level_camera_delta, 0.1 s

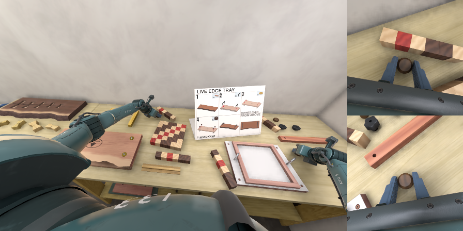R 676 558 336, 36 74 56, 84 0 -54, 32. L -115 557 645, 42 77 48, 74 2 -68, 32. Base. Camera 577, 0 66 75, 100 0 0

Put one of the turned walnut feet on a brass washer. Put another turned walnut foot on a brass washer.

R500495500500500500495 L500495500500500500495 B500500500
